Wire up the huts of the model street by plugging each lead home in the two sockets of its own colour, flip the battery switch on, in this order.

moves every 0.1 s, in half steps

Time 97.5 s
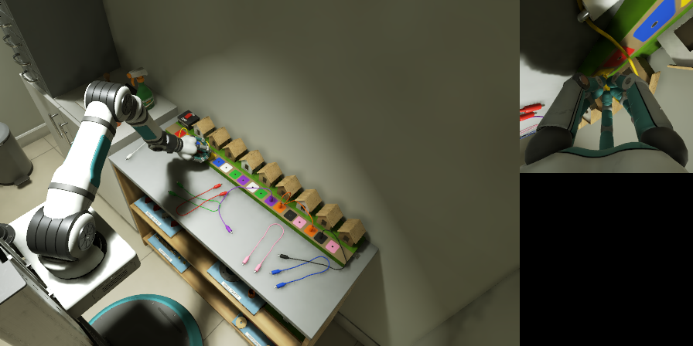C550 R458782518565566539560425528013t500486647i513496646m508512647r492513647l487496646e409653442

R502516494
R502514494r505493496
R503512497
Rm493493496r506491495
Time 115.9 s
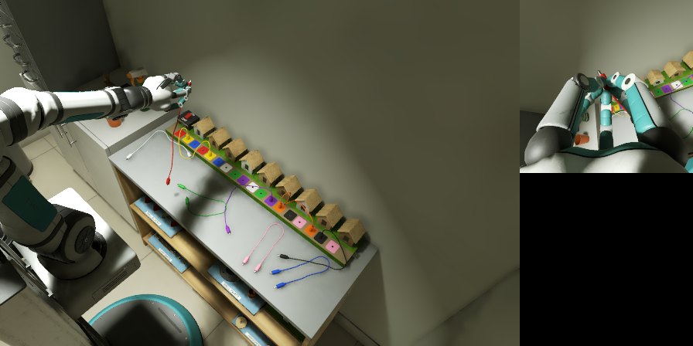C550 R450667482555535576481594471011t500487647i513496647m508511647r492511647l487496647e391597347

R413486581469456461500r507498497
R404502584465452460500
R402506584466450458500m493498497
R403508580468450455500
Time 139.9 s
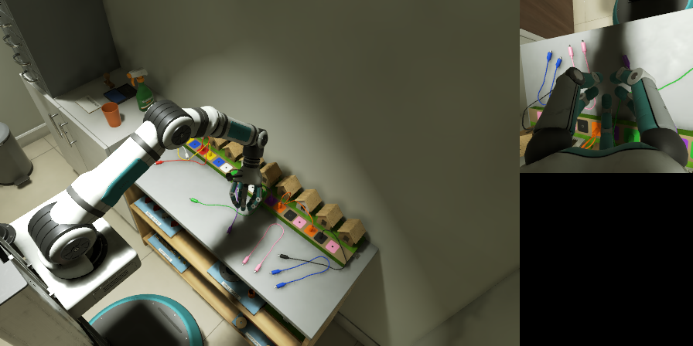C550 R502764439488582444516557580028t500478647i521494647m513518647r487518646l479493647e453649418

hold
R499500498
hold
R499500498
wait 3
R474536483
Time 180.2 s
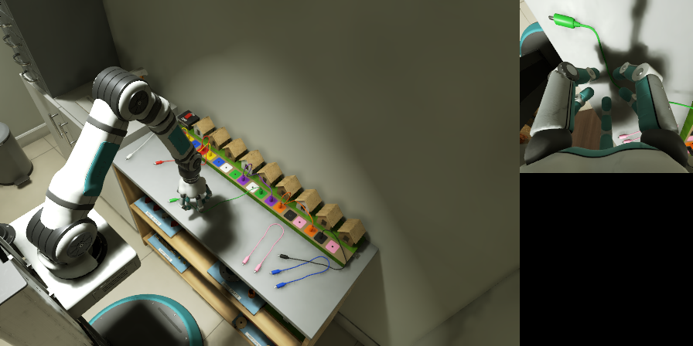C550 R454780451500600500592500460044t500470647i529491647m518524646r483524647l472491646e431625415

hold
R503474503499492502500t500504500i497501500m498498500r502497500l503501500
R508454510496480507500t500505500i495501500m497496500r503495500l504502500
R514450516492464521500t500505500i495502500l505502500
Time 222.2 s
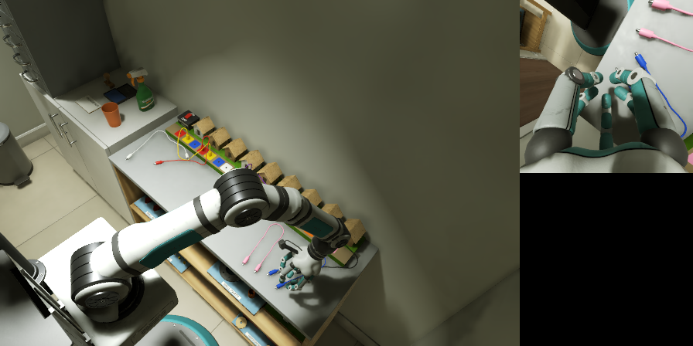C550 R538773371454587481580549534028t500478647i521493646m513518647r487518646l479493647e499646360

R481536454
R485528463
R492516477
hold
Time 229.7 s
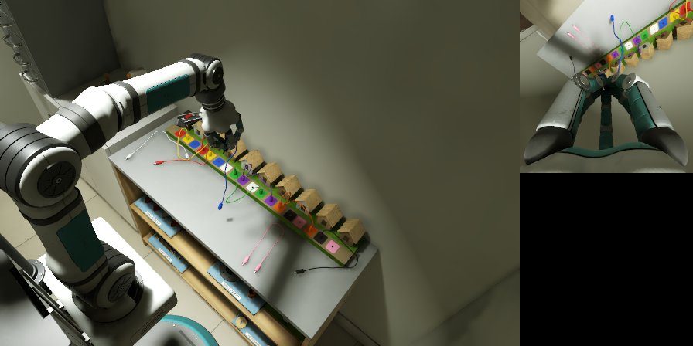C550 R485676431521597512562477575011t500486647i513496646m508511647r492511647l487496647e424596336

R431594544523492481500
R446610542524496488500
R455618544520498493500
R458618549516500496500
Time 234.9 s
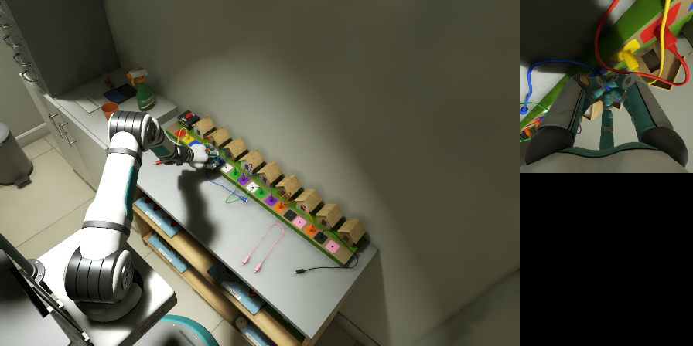C550 R469780509562561549548421538014t500486647i513496646m508513647r492514647l487496647e428658420

Rm490494495r508493496
R503498497501500498500m490493495r508492495
R503494497503500497500
R501492498m491494495r508493495
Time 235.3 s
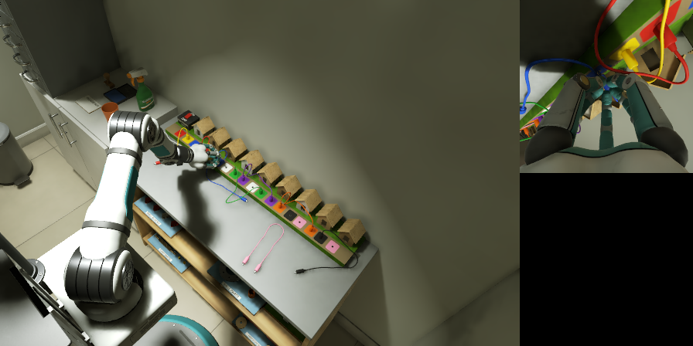C550 R470780509563559550547420537011t500486647i513496646m508511647r492511647l487496647e427658420

R501492498m491495495r508494495
hold
hold
Rm492498496
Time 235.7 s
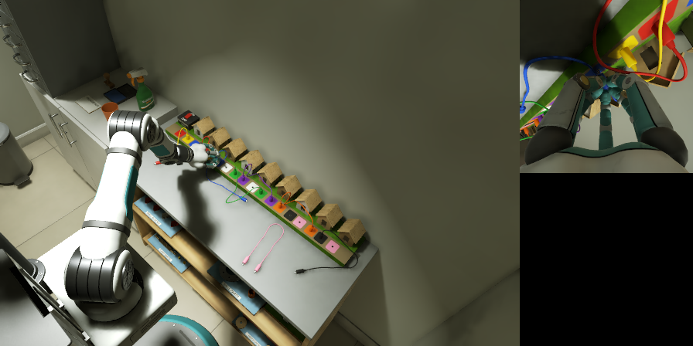C550 R470779509563559550547420537009t500486647i513495646m507509646r491509646l487495647e427658420

R501496498
Rm492499496r509497496
R501494496r509498496
R503494495m493500497
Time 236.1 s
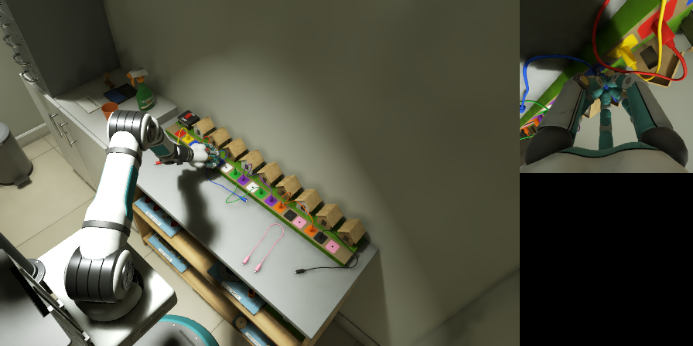C550 R470778509563559550547420537009t500486647i513495646m507509646r492509646l487495647e427658420

R507496489r509499496
R510498484r509499496
R511498480m492500497
R510496484r509499496
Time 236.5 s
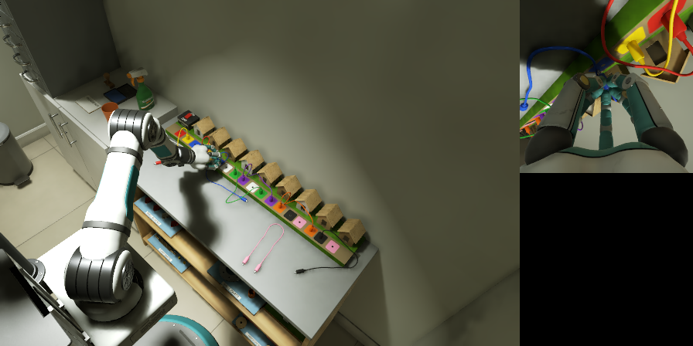C550 R472779507563560550547420537009t500486647i513495646m508510646r492510646l487495647e428656419

R500492492m492500497
R492488500497500503500m492501498
R490490508489500512500r509499497
R493492513482500520500
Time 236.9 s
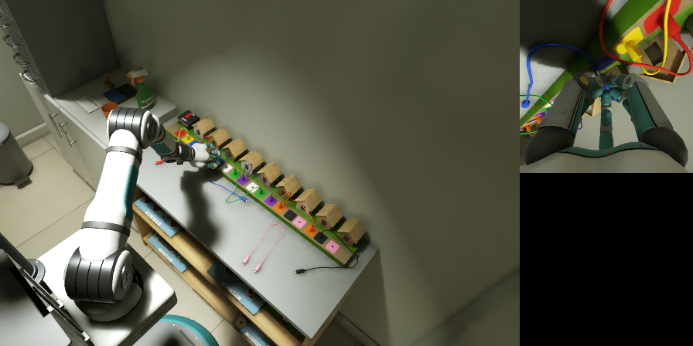C550 R470777508560565546551424541010t500486647i513495646m508510646r492510646l487496647e429654418

R492492514481500526500r509499497
R492492516481500526500r509499497
R492492516481500526500
R492494514483500525500m492500498
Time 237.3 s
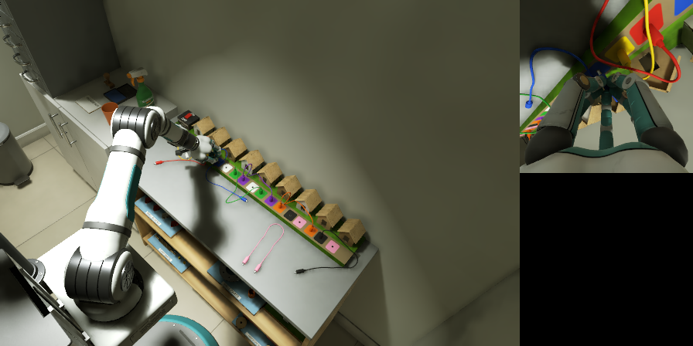C550 R468777511546581536564442550011t500486647i513496646m508511646r492511647l487496647e432653417

R494494509490500516500
Rm492500498
hold
hold
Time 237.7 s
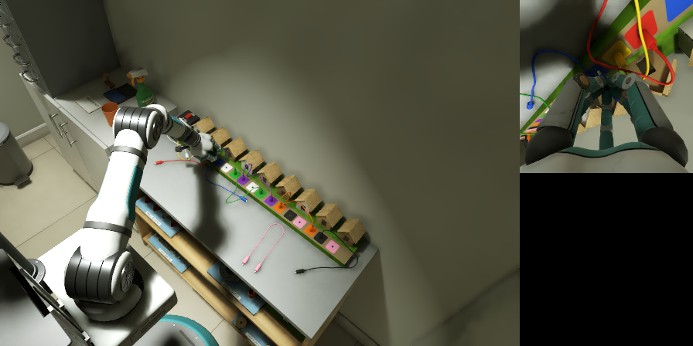C550 R468777512542584533566446552011t500486647i513496646m508511647r492511647l487496647e433653417

R501498496
hold
hold
R499498496m492499497
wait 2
Rr508498496
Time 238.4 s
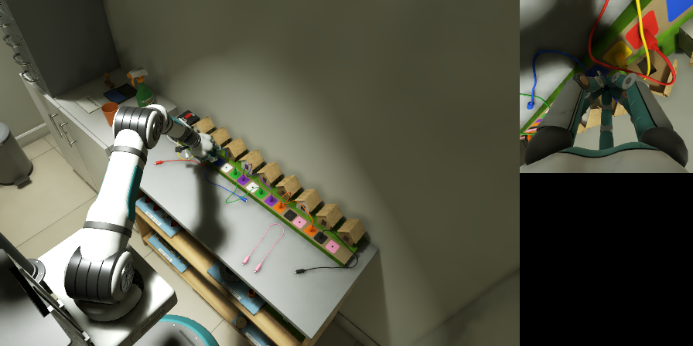C550 R468777512542584533566446552011t500486647i513496646m508511647r492511647l487496647e433653417

hold
R507500496
R520502495502500501500m492499497
R524504494503500503500r508498497
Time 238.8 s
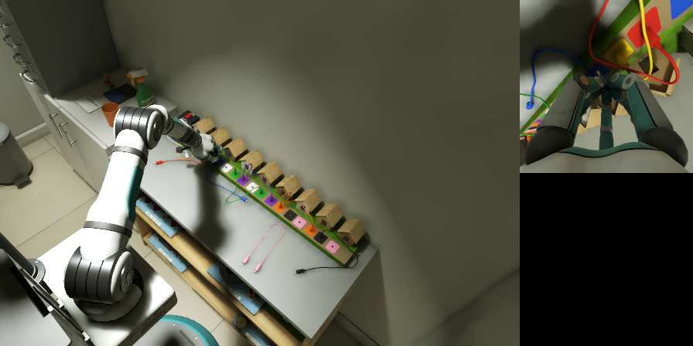C550 R469777512542584533566446552011t500486647i513496646m508511647r492511646l487496647e434653417

R520504495
R511504499
hold
R501498498
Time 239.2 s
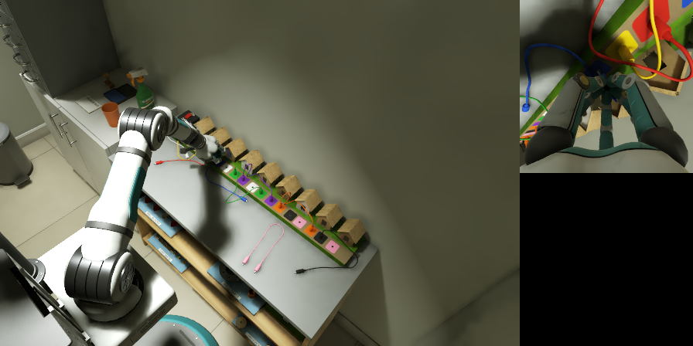C550 R472778512541584534567446551011t500486647i513496646m508511647r492511647l487496647e436654418

hold
hold
hold
R502500499r508497497
R504502499501502498500
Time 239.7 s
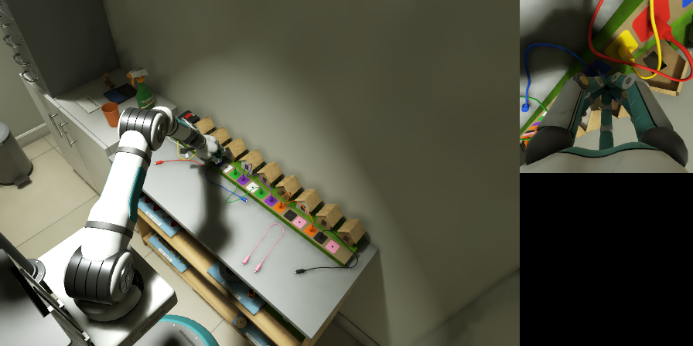C550 R472779512542584534567446551011t500486647i513496646m508511647r492511647l487496647e436654418

R503502495507502489500
R498502491515500481500
R492502490519500476500
R490504489521500475500r507498496
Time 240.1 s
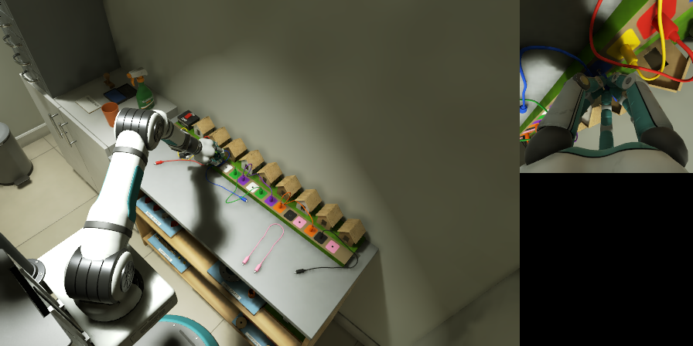C550 R472779511553574542559433545011t500486647i513496646m508511647r493511647l487496647e433655418

R490506489521500475500m492499496
R488508491521498476500
R489506493515500483500
R489506493503500495500
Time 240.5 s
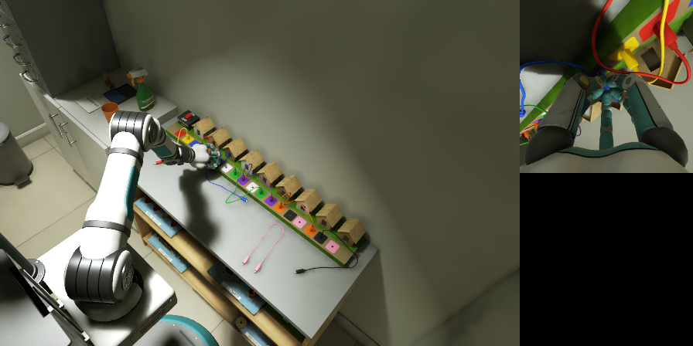C550 R470780510562560550548420536012t500486647i513496646m508512646r492511646l487496647e428658420

R494504492497500503500m492498497
hold
R501502496
Rm492497497r507496497
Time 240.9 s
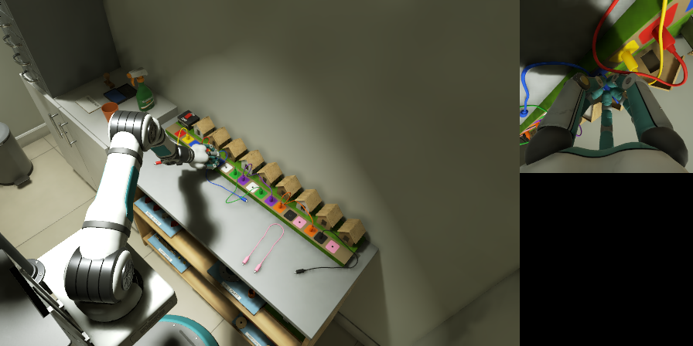C550 R469781510561562550549421537012t500486647i513496646m508512646r492512647l487496647e428658420

hold
Rr508495497
R503504495498500501500m492496497
R502508494497500505500
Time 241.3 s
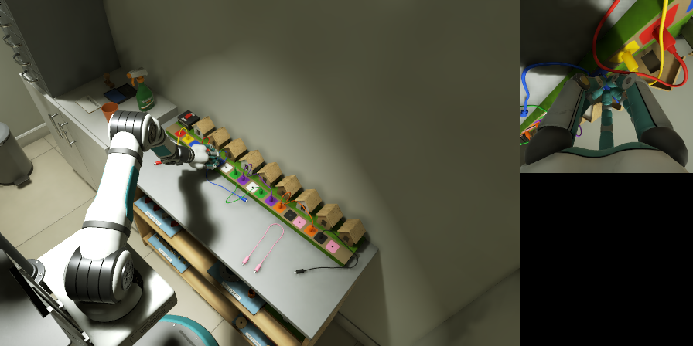C550 R469781509561562549550422538013t500486647i513496646m508512647r492513648l487496647e428658420

R502510494494500509500r507494495
R500512494494500509500m492495496
R502516494494500507500m492494495r507493495
R502518494r507492495
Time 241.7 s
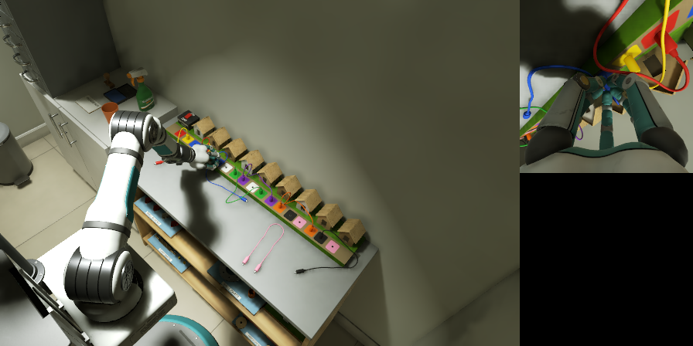C550 R469782509558566548553425540013t500486647i513496646m508512647r492513648l487496647e429658420

R503516495m492494495
R503514495r508491494
R505514497m492493495
Rm492493494
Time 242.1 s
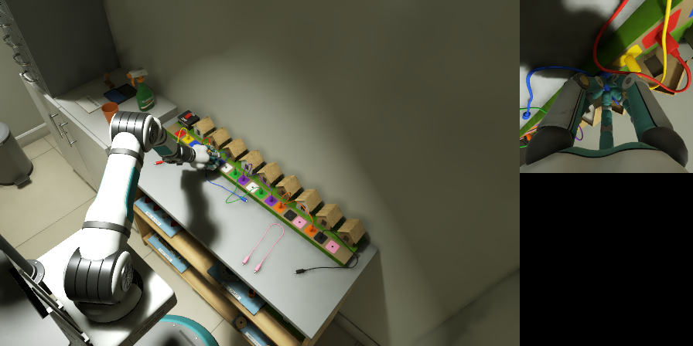C550 R469782509558566548553425539013t500486647i513496646m507512647r491513647l487496647e429658420

Rm493493495r508490494
Rm493492495
Rm493492495r508490494
R503510497498500501500t500497500i503499500m495495495r506493494l497499500
R503502497500500500500t500493500i506498500m498499495r504496494l494498500
R503498497501500496500t500492499i507498500m500502495r502499494l493497499
R503494497503500495500t500494500m500503497r501501495l494498500
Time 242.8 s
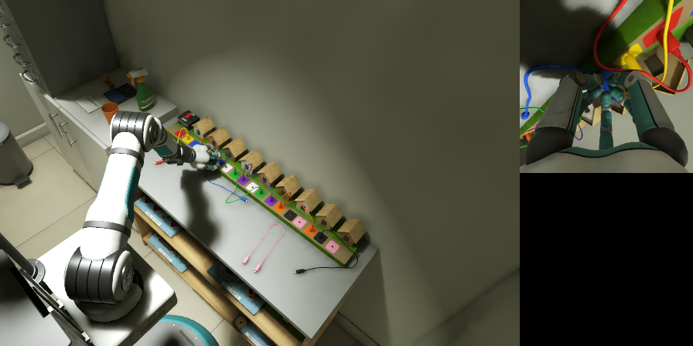C550 R470782509559564548551424539016t500481647i517494646m508511644r491511644l483494646e429659420

R501492498t500497500m501504499r501502497
Rm502505501r500504500
Rm503505502r499504501
Rm503503503r498504503
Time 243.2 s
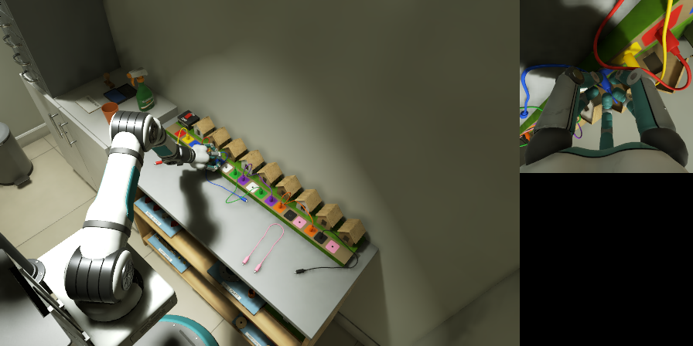C550 R470782509560563549550422538022t500478647i520494646m510516643r491514642l479493647e429658420

Rm503502503r497504503
R495488486498500499500r497503504
R484474465494498498500r497502503
R483460438486500496500
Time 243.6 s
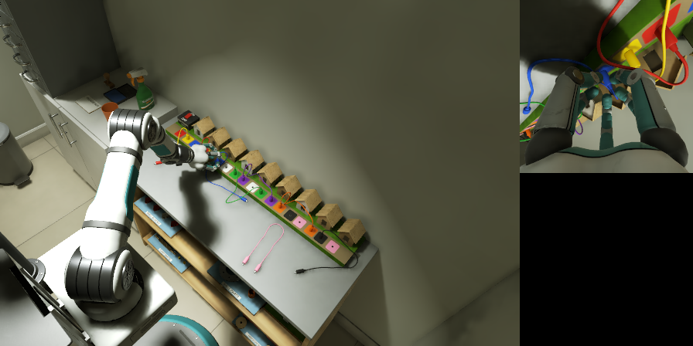C550 R468779507560564548550423540028t500478647i520494646m513518646r488518646l479493647e428655419

R496452412473504493500
R515452396461506498500
R531456390454508509500
R543458389457508522500
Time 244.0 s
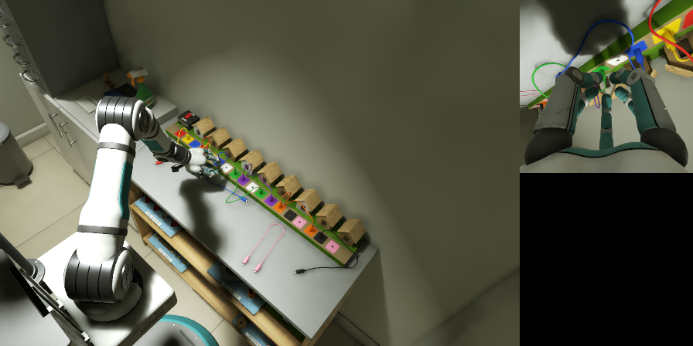C550 R471770486561573529551435556029t500478647i520494646m513518646r487518647l479493647e429639411

R551462393465506532500
R556466397468508535500
R560470398469510531500
R561472400465514530500
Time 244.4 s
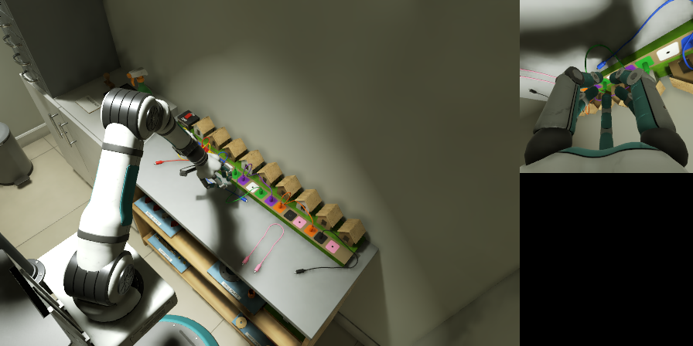C550 R481763464544590507566463565029t500478647i520494646m513518646r487518647l479493647e439626399

R562472405459518531500
R563474409454520535500
R567474408453524552500
R573474403460530566500
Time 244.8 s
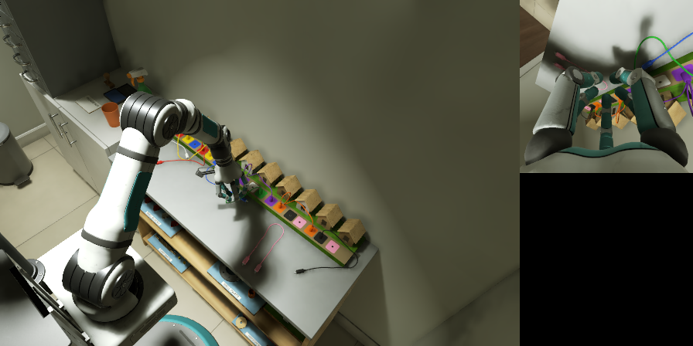C550 R494758443517595473580503560029t500478647i520494646m513518646r487518647l479493647e453626395

R577476402479530573500
R578478400496530569500
R577478396510532556500
R573480395516532541500
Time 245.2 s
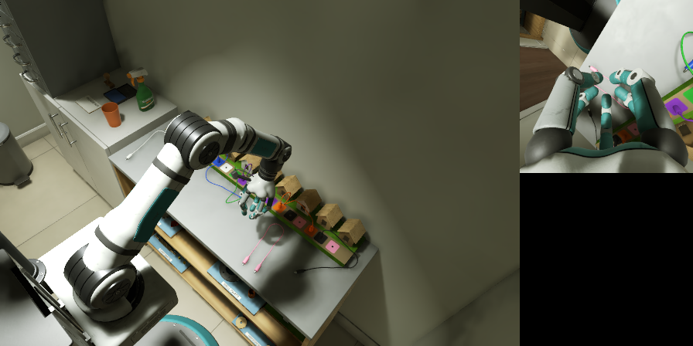C550 R509753423464588470579546541029t500478647i520494646m513518646r487518647l479493647e475633386

R565484401511530521500
R558486412504524507500
R544488433500518500500
R531492452499514498500
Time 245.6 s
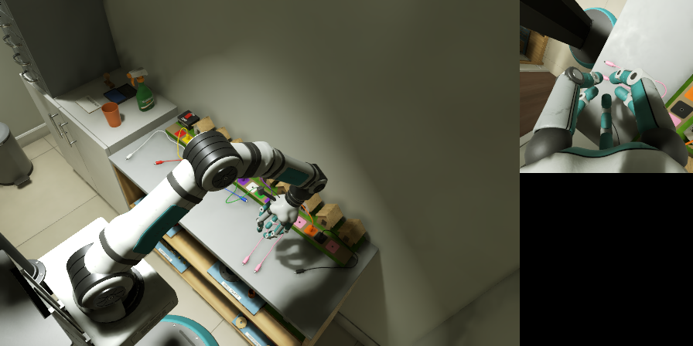C550 R521750405451586483580552530029t500478647i520494646m513518646r487518647l479493647e484633373

R515496475
hold
hold
hold
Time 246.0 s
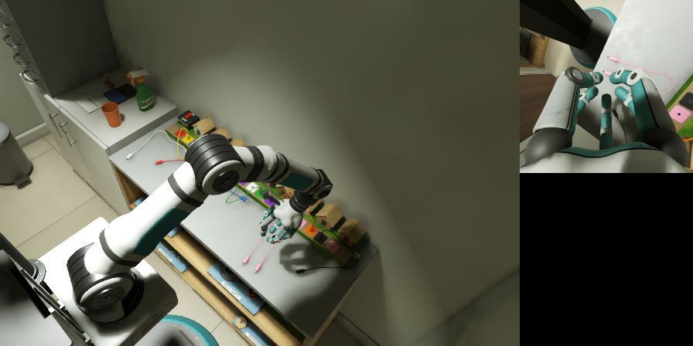C550 R523750402451586484582551527029t500478647i520494646m513518646r487518647l479493647e485632371

hold
hold
R498498499
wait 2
R498498499
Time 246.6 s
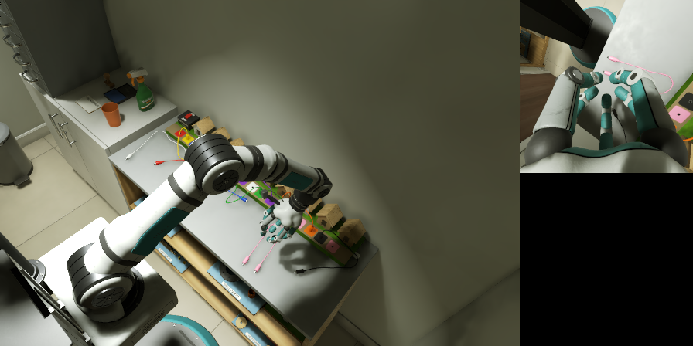C550 R523750402451586484582551527029t500478647i520494646m513518646r487518647l479493647e485632371

B500495500
B500483500
R501500496 B500467500
B500454500
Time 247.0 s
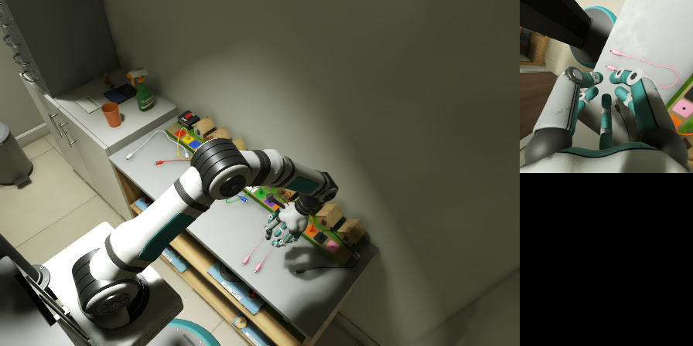C550 R529750396452586483582551527029t500478647i520494646m513518646r487518647l479493647e490632367

B500447500
B500447500
B500454500
B500467500
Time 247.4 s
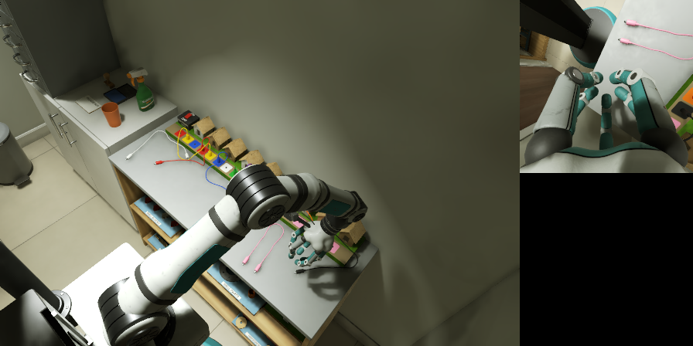C550 R546750381451586484581551527029t500478647i520494646m513518646r487518647l479493647e506632353

B500483500
hold
hold
hold
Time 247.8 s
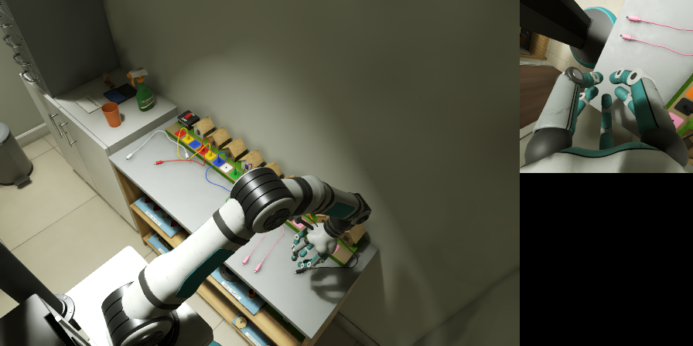C550 R547750381452586484582551527029t500478647i520494646m513518646r487518647l479493647e509632350

hold
hold
hold
hold
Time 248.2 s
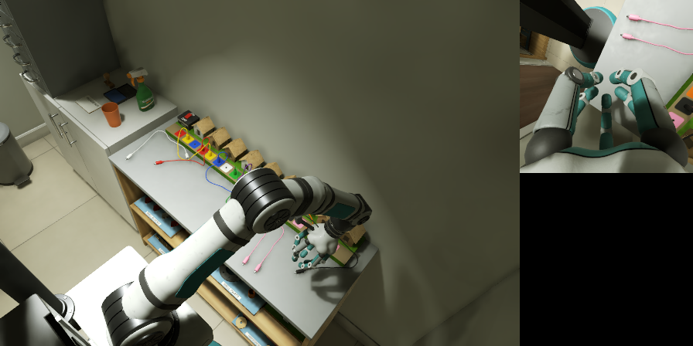C550 R547750380451586484582551527029t500478647i520494646m513518646r487518647l479493647e509632350

hold
R522494493503502497500
R549496488503504495500
R568526485
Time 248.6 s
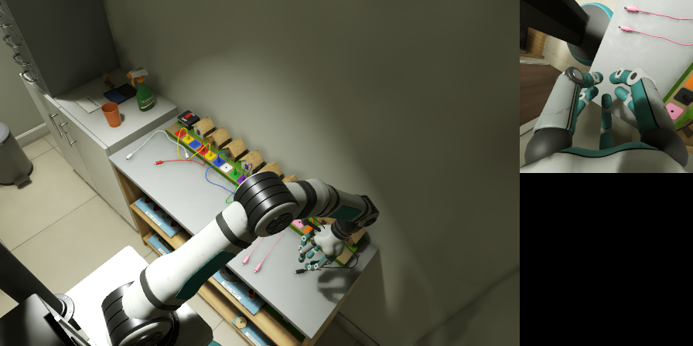C550 R554750379453587486583549526029t500478647i520494646m513518646r487518647l479493647e511633349

R572560484500498500500
R552570485499496504500
R524560488499498504500
R504534493
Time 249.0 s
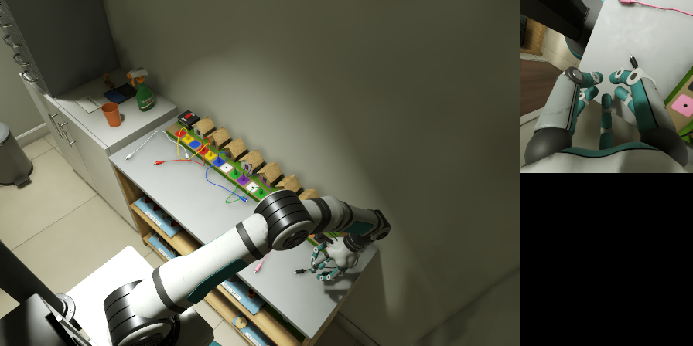C550 R564764376451586484581552527029t500478647i520494646m513518646r487518647l479493647e520648349

R499510496
hold
R498498499
hold
hold
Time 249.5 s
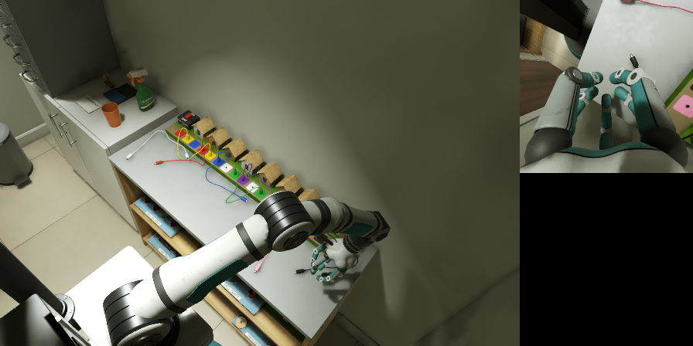C550 R564764376451586484582551527029t500478647i520494646m513518646r487518647l479493647e521649349

R490510489
R483522477
R477530469
R474534464
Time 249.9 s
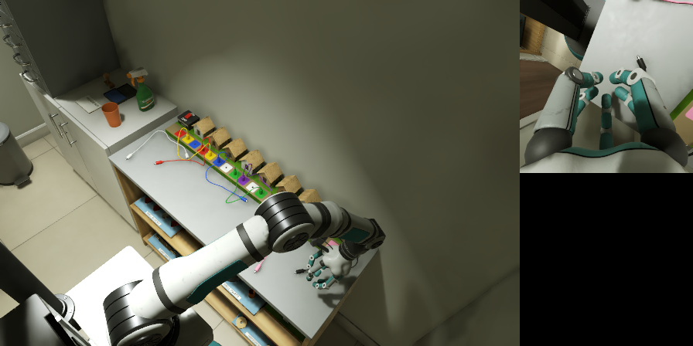C550 R560769372451586484582551527029t500478647i520494646m513518646r487518647l479493647e521649348

R473538462
R474538464
R477532469
R480526474
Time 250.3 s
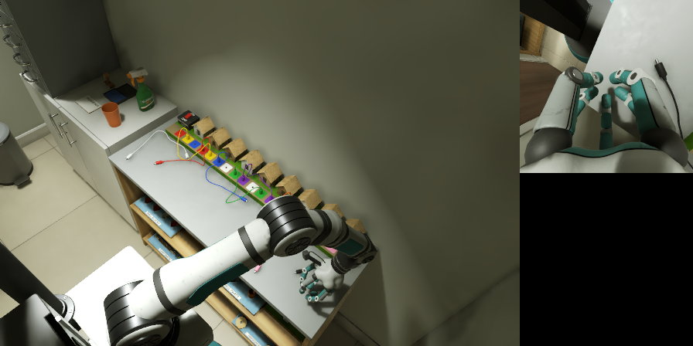C550 R555777365451586485582551527029t500478647i520494646m513518646r487518647l479493647e522649346

R488514484
hold
hold
R503506552497504503500
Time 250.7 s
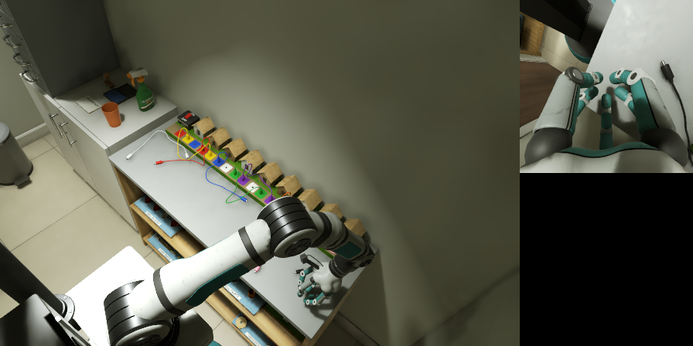C550 R554778364451586485582551527029t500478647i520494646m513518646r487518647l479493647e522649346

R506516603496508507500
R504528611498508508500
R504530586498510506500
R502530556498510506500
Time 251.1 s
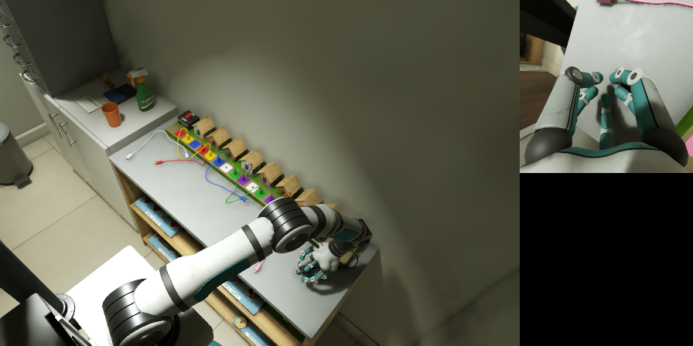C550 R556784385446583486580556520029t500478647i520494646m513518646r487518647l479493647e523663356

R501530535499508504500
R499528518
R500524508
R499514502502500501500
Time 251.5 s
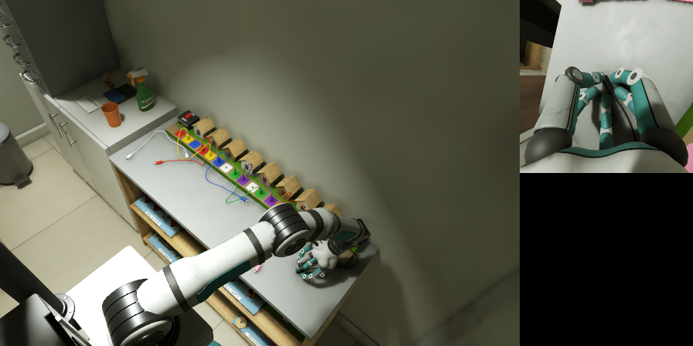C550 R556790389444582487580557518027t500478647i520494646m513517645r487516646l479493647e524672358

R500506500m500500501
hold
Rr501503501
Rm501503502r501504501
hold
Rt500502500i499500500m500502502r502502501l502501500
Rt500505500i496501500m498498501r503499501l505502500
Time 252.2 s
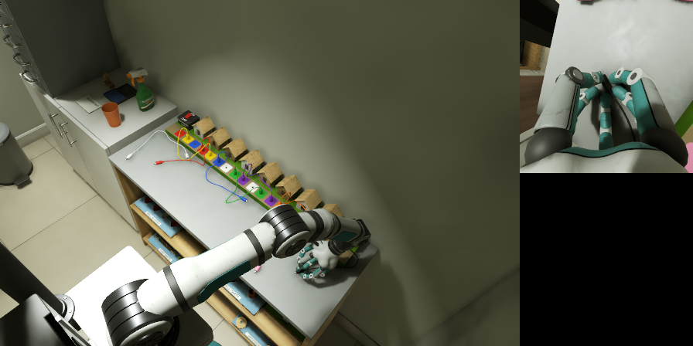C550 R556790390444582487580557518024t500479647i520494646m512515646r487515646l480494647e524673358

Rt500505500
Rt500505500i495501500m497497501r503498501l505502500
Rt500505500i495502500r503498501l505501500
Rt500501499i498501499m499499499r501500499l502501499
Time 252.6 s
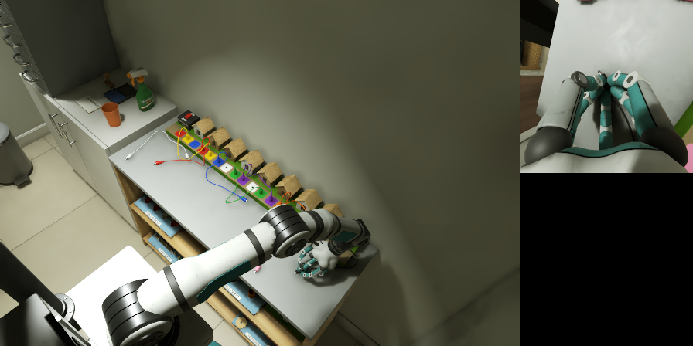C550 R556790390444582487580557518014t500485647i515495647m509511647r490512647l486495647e524673358

Rt500503498i496502497m497497497r503497497l505501497
R497500497t500505498i494502497m495495497r505495497l507502497
hold
Rt500503499
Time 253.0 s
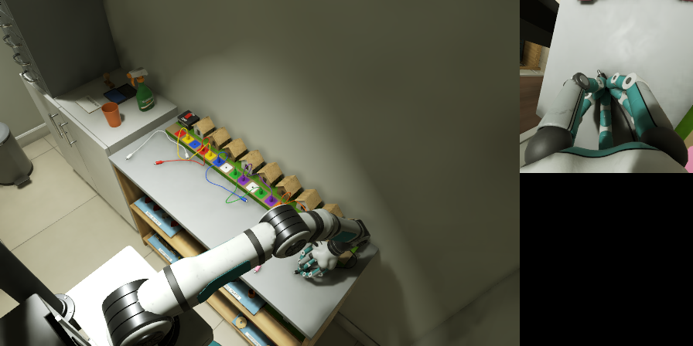C550 R556791389444582487580558518009t500488645i511496645m509509646r491509646l490497645e524673358

Rr504497498l503501498
Rt500498501i501500501m499502500r501502501l497499501
Ri501500502m499502501
Rr502502501
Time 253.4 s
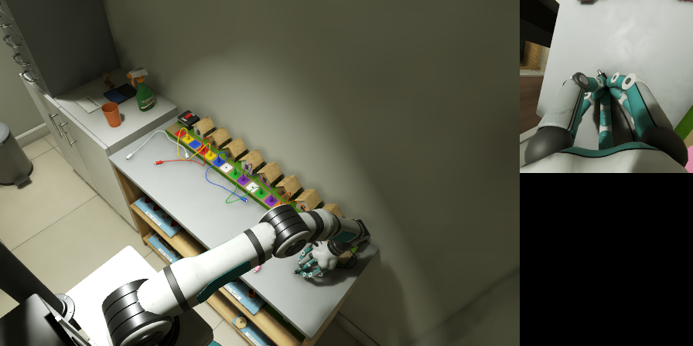C550 R556791389444582487580558518011t500487646i513496647m509510647r490510647l488497646e524673358

Rr503502501l499499501
Rm498501500
R498498499
R498490499r503502500
R498478499r504502499
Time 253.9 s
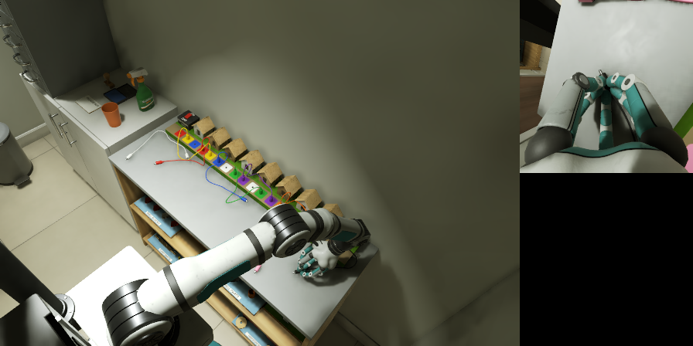C550 R556789389444582487580558518013t500486646i513496647m509511647r491512648l487496647e524673358

R495460503502500499500m497501499
R490446508509502498500r503500499
R479444517522508495500m496500499r503499499
R470452527536514491500
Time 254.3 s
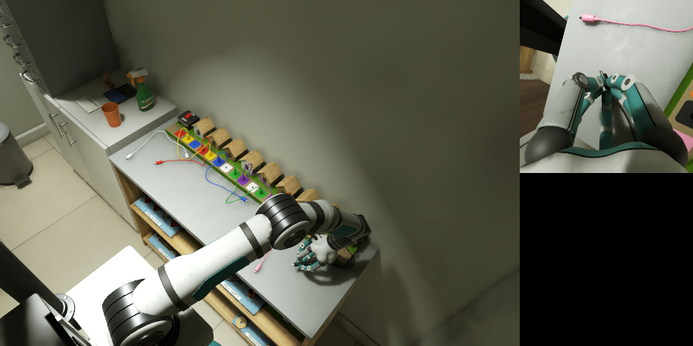C550 R553779393446584498582553521013t500486646i512496647m509512647r491513648l487496647e522661356

R464462536543518486500m496499499r504498498
R462470544544520481500
R460474551540520473500m495499498r504497498
R457478561534520465500m495499498r504497498
